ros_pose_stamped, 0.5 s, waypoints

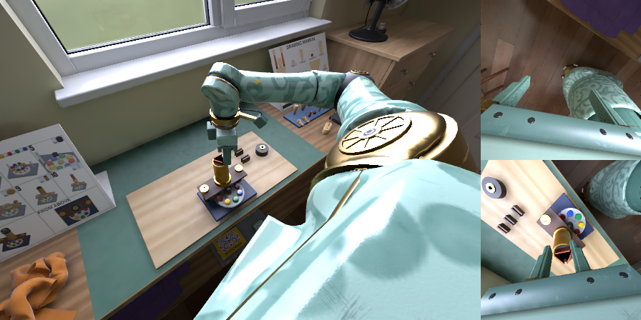R 383 -327 923, 2 1 -100, -70 71 -1, 34. L 243 297 673, 0 0 -100, 0 -100 0, 110. Base. Head -52 49. Camera 130 -62 1329, 40 -52 -76, -79 -61 0
right_pose: {position: {x: 0.3828, y: -0.3275, z: 0.9233}, orientation: {x: -0.380, y: 0.925, z: 0.002, w: 0.014}}
right_gripper: {position: 0.0340}
left_pose: {position: {x: 0.2435, y: 0.2971, z: 0.6727}, orientation: {x: -1.000, y: 0.000, z: 0.000, w: 0.000}}
left_gripper: {position: 0.1100}
base: {forward: 0.0000, left: 0.0000, turn_left: 0.000}
head: {pan: -0.916, tilt: 0.862}

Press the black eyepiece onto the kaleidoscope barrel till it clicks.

right_pose: {position: {x: 0.3853, y: -0.3820, z: 0.9228}, orientation: {x: -0.380, y: 0.925, z: 0.002, w: 0.013}}
right_gripper: {position: 0.0600}
left_pose: {position: {x: 0.2434, y: 0.2970, z: 0.6727}, orientation: {x: -1.000, y: 0.000, z: 0.000, w: 0.000}}
base: {forward: -0.0001, left: 0.0000, turn_left: 0.000}
